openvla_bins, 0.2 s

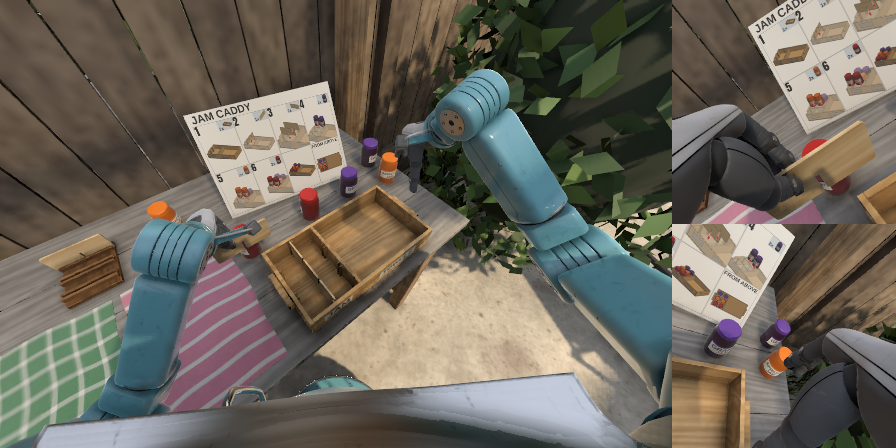R 160 -125 549, 0 60 80, -8 -80 60, 96, tips 15 -12 123, 21 106 124, 4 106 125. L -227 38 514, 11 43 89, 62 67 -40, 0, tips 16 -40 124, 22 -53 125, 4 -53 125. Base. Camera 1396, 0 -60 -80

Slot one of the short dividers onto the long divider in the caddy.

128 128 128 128 128 128 255 128 128 128 128 128 128 128 128 128 162 127 130 128 128 128 0 128 128 128 128 128 128 128 128 128 128 128 128
